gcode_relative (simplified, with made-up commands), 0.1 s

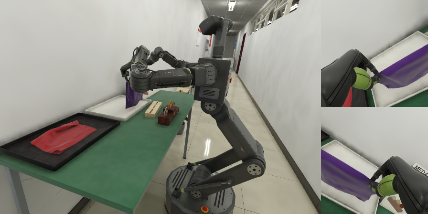R 556 -19 1018, 7 17 -98, 98 18 10, 0, tips 16 40 123, 16 54 125, 7 45 63, -10 43 56, -22 42 51. L 535 169 1019, 10 -13 -99, -99 -9 -9, 0, tips 15 -39 123, 16 -54 125, 7 -45 63, -10 -43 56, -22 -42 51. Base. Camera -123 1083 1235, 39 -86 -33, -90 -43 6

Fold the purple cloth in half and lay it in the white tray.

T1 G91 G1 X4.1 Y0.3 Z-8.6 A0.0 B-0.6 C0.2 S0.0
T2 G91 G1 X3.8 Y0.5 Z-8.9 A0.0 B-0.5 C0.0 S0.0
